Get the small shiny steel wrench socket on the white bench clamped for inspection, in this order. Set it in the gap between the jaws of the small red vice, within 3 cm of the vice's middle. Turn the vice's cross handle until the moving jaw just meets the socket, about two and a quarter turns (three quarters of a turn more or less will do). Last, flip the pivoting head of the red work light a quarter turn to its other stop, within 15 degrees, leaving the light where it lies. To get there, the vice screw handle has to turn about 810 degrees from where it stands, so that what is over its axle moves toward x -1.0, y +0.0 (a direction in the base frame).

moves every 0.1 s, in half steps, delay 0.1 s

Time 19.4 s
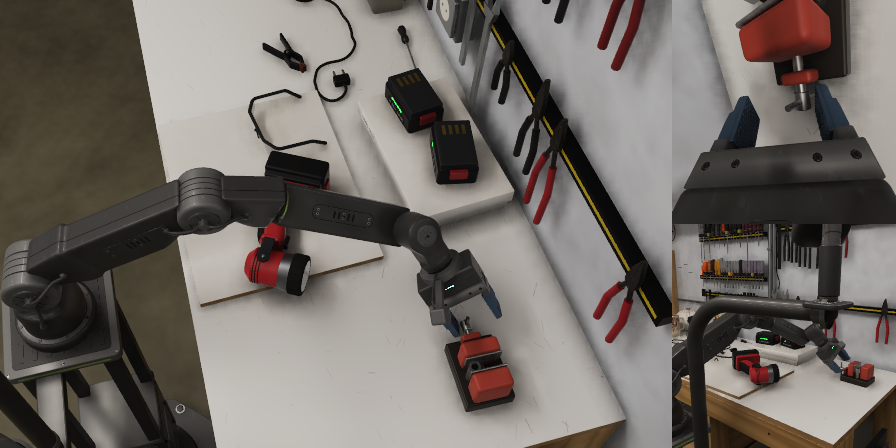C556 R554784399554575461416550480064

R409448531493480508500
R392456533489470512500
R382464535486458517500
R381470536484450521500
R379474535482446524500
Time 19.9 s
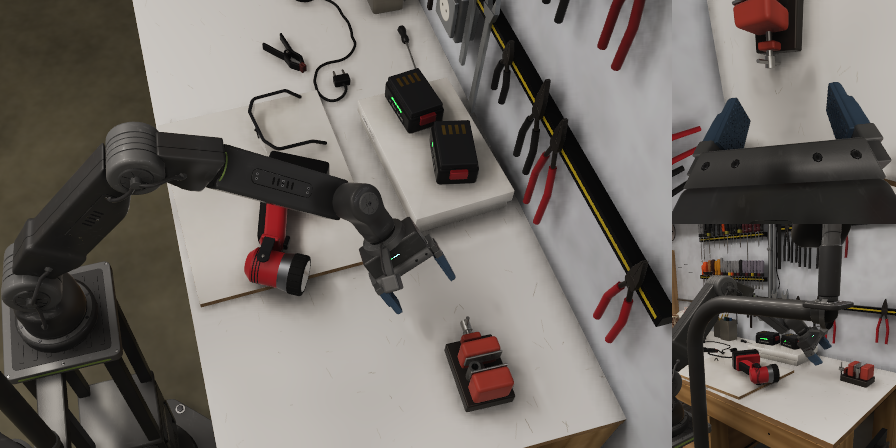C556 R528772407555577469420539455094

R379478535480442523500
R376484536479440525500
R376488536481440526500
R381494532482446524500
R392500529484450521500
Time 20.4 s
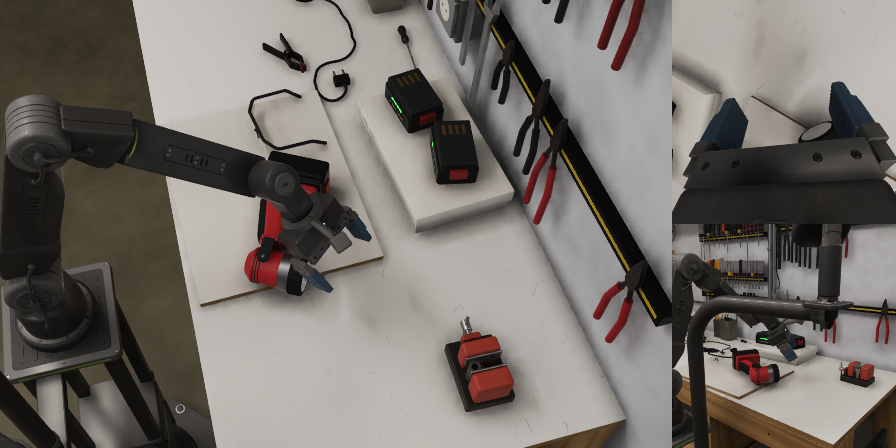C556 R499767416552583481445516418094

R421510522486458517500
R451514514489466515500
R478512506492480509500
hold
hold
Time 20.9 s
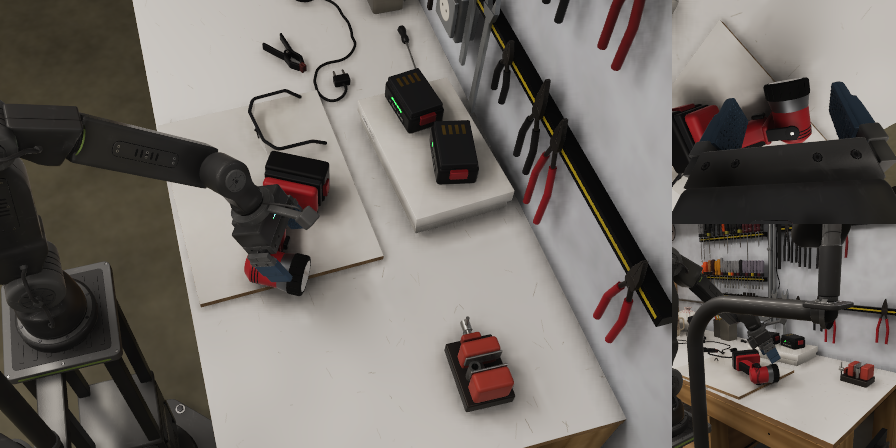C556 R481769420545588488474500404094

hold
R508524498502500501490
R515550497
R517568494
R516570495
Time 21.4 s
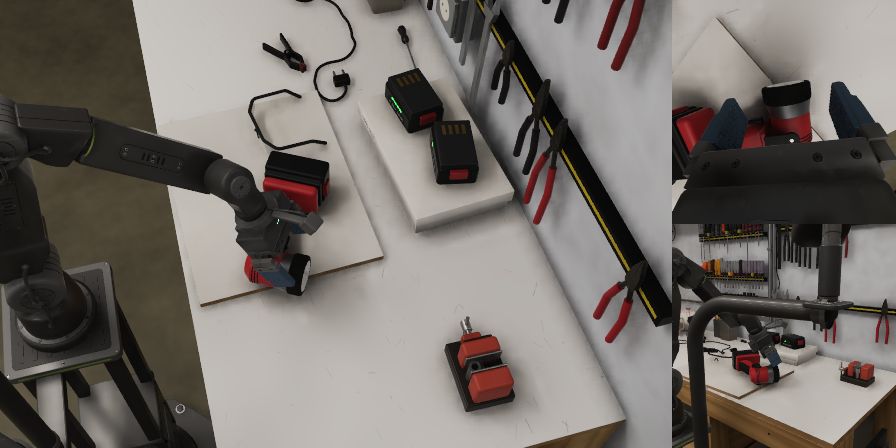C556 R483774420545589488474500403094

R511558497
R505540498
R503518499
hold
R500502500500500500480
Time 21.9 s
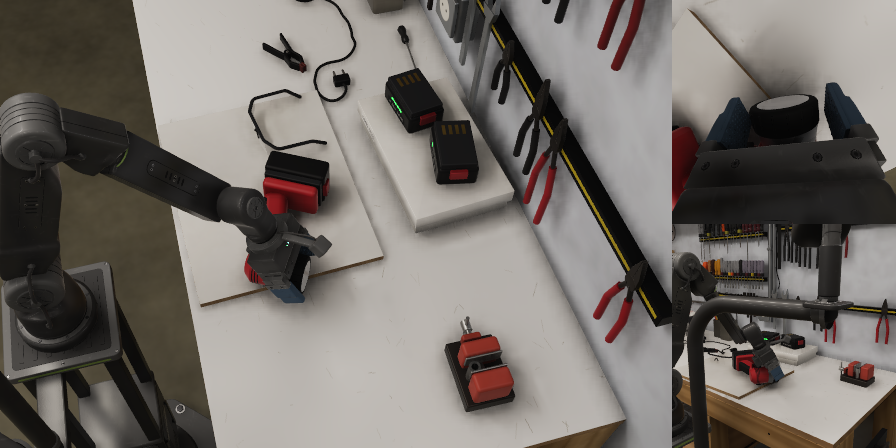C556 R485786419545589488474500403084

hold
hold
hold
hold
hold
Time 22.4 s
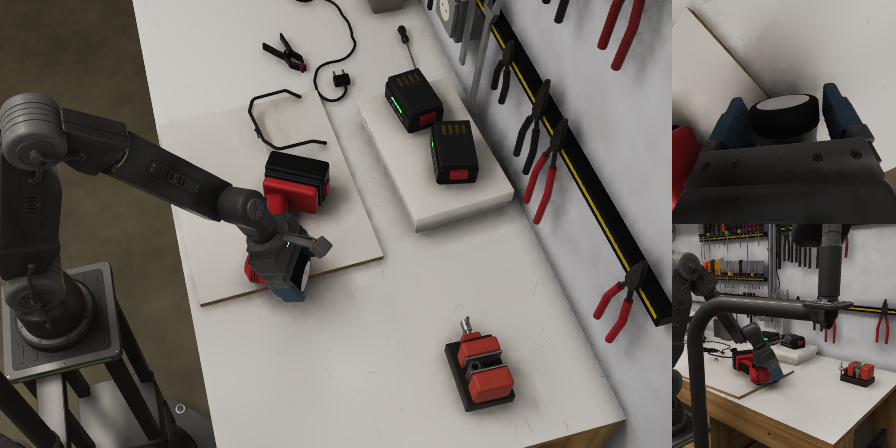C556 R485787419544589489474501403075

hold
hold
R500500500497500496494
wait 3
R499500490497514496500
R495500484497530496500
R493500475497544498500
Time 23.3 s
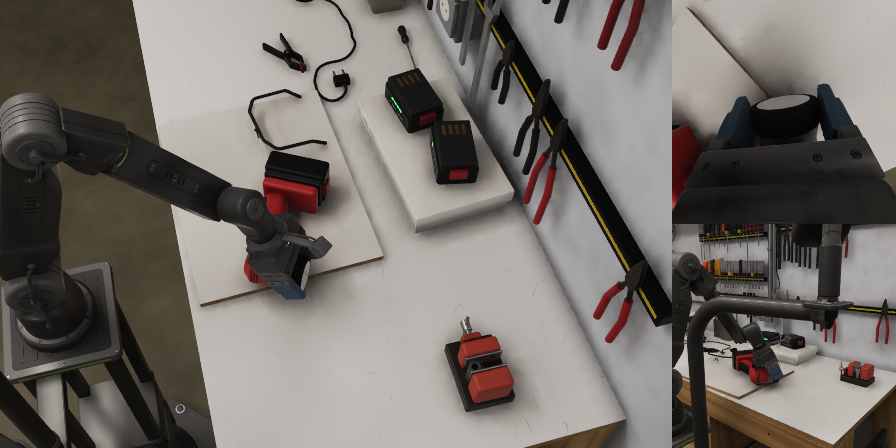C556 R485787419543589487469501405069

R491500472497552498500
R484500471497560498500
R480500470497564498500
R475500472497566498500
R471500474497570501500
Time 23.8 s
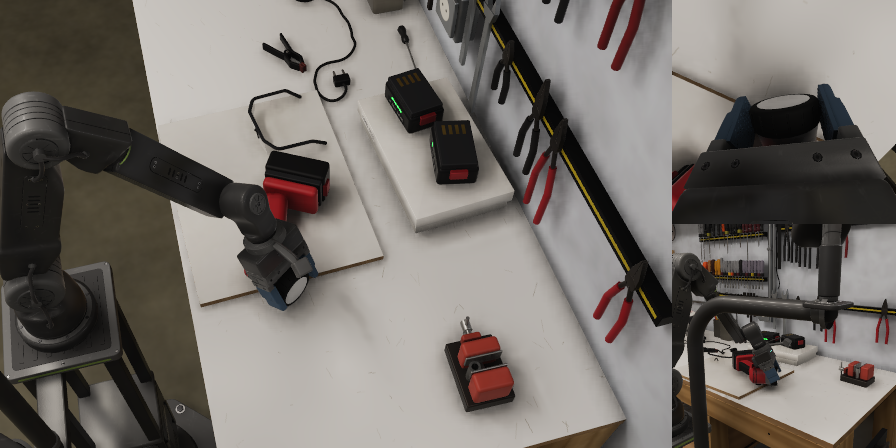C556 R480786412532589468428501430069

R467500477497572501500
R464500482497570501500
R464500487497568501500
R464500491497566501500
R465500497497560501500
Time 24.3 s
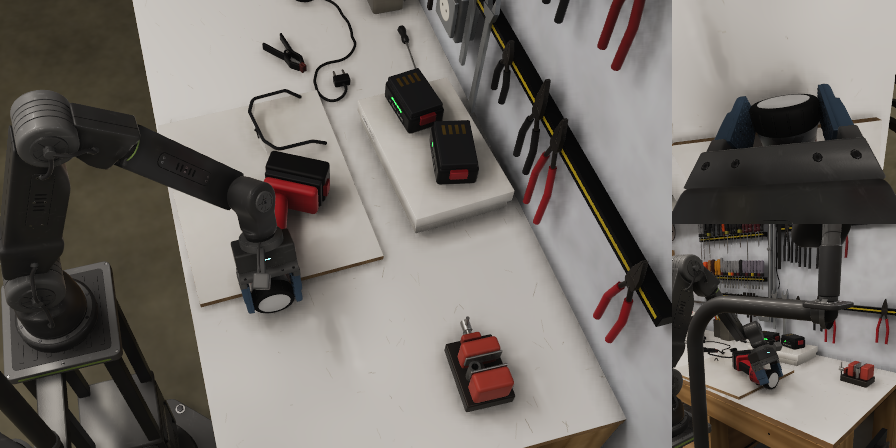C556 R472786407508589455401500484069

R469502498499554502500
R472502500499548502500
R478502502499538502500
R487500502497524501500
hold
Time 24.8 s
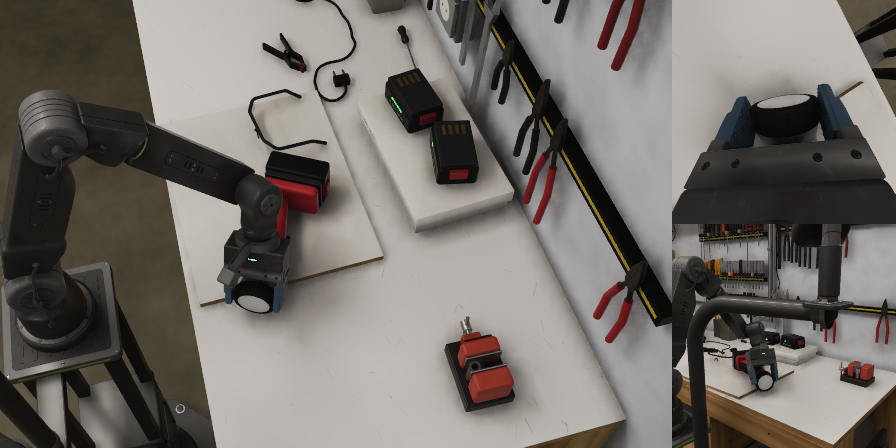C556 R465786408489589456403500525069

hold
hold
R498500499497504501513
hold
hold
hold
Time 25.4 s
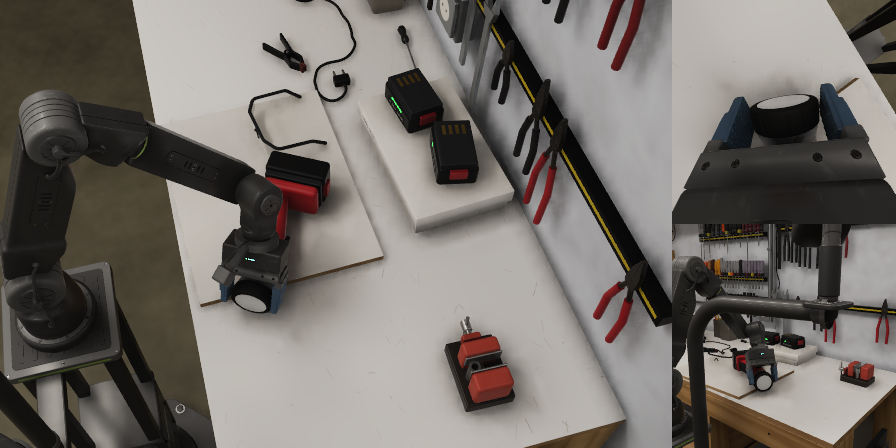C556 R464786408488589455404500527082

hold
R502502501500500500500
R502492501500500500512
R502472505
R503448511
R505428519
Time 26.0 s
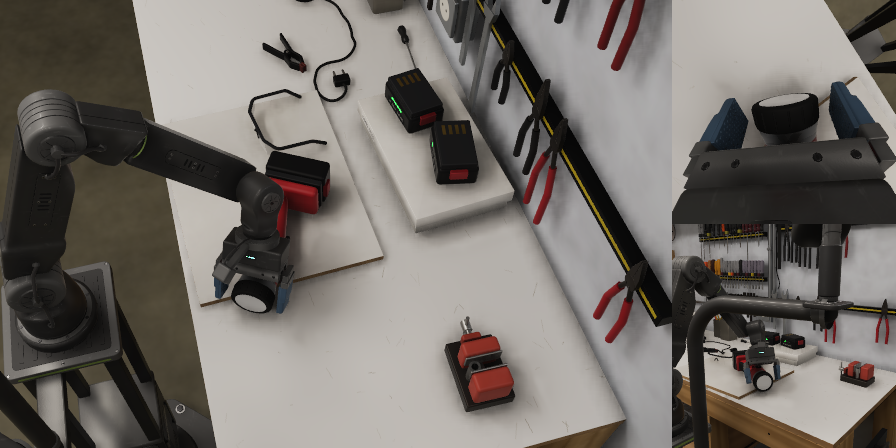C556 R464784408487588455404500527094

R507420525500502500500
R508422527
R507436525
R504456518
R501476510
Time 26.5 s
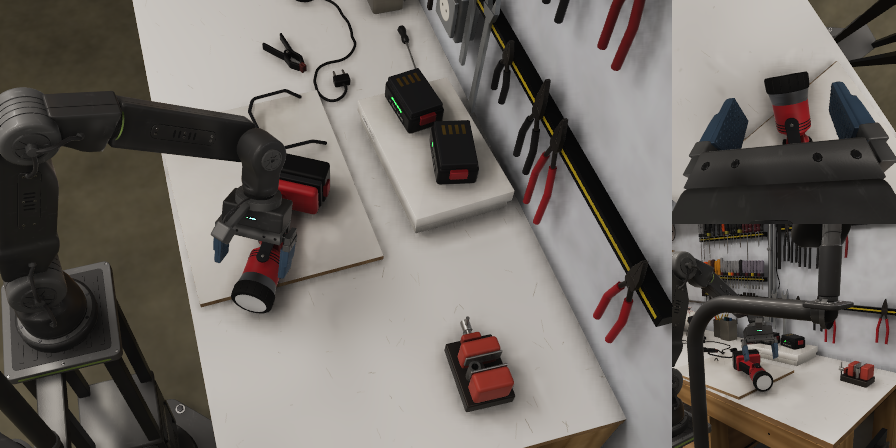C556 R466765414487589455404500528094

hold
R502498501
hold
hold
hold
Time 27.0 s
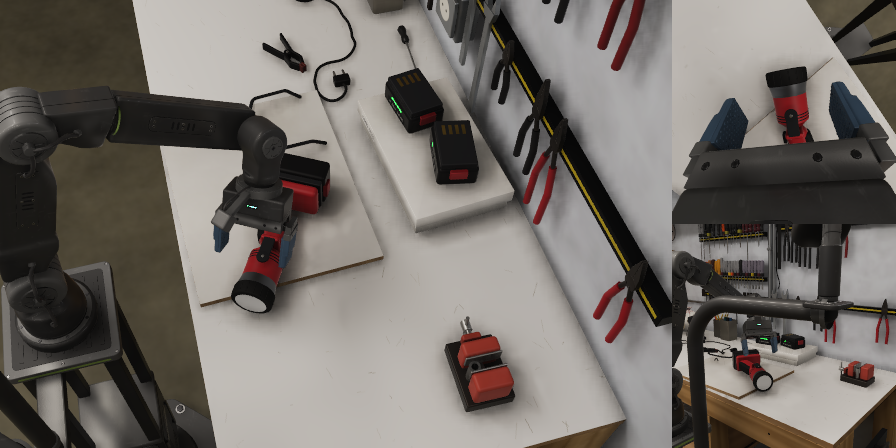C556 R466762415487589455404500528094

hold
hold
hold
hold
hold
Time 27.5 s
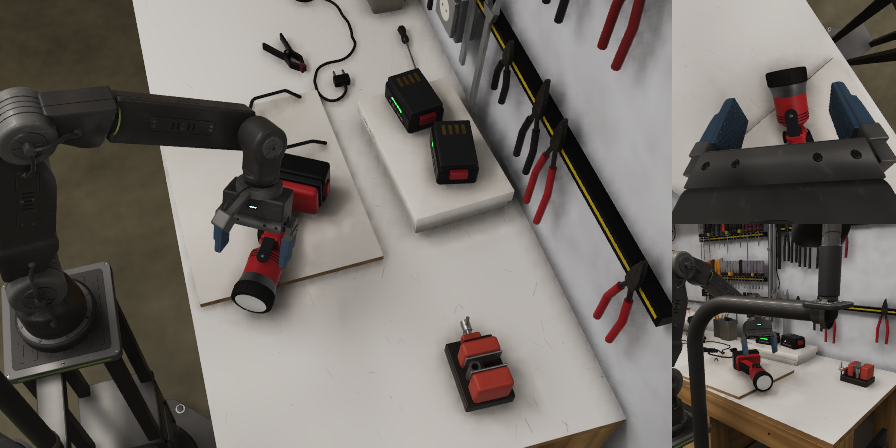C556 R466762415487589455404500528094

done
